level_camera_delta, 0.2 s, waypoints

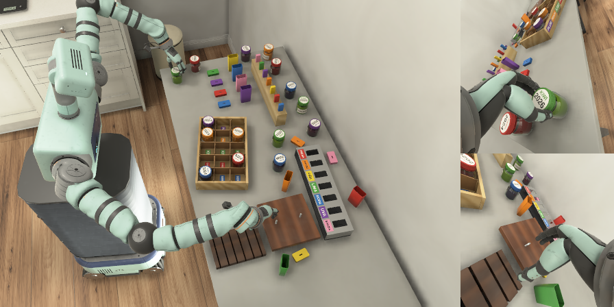R 107 1175 532, 0 100 0, 82 0 58, 72, tips 12 -3 105, 18 81 105, 3 82 105. L -245 1240 1314, 0 100 0, -82 0 58, 39, tips 12 -11 104, 18 -64 105, 3 -62 105. Base. Camera 2158, 0 82 57, 100 0 0

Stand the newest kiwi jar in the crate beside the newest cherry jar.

R500500500500500500501t500500500i500500500m500500500 L500485501500500500486t501478496i500514497m500508498 B500500500
